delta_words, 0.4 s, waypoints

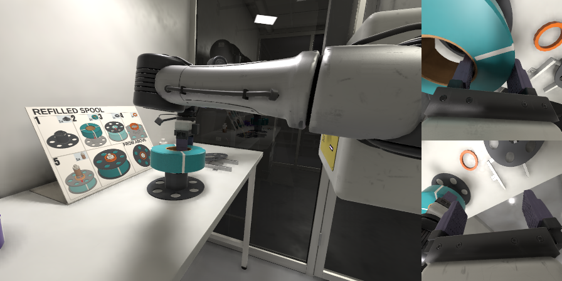R 7 21 908, -8 100 0, 73 6 68, 94. L -89 176 719, -2 100 -6, 20 6 98, 56. Base. Camera 304, 1 19 98, 100 -4 0

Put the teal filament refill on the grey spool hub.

R right 0 L left 2 away 4 tipnear 2 tipleft 1 close 10 B499500500
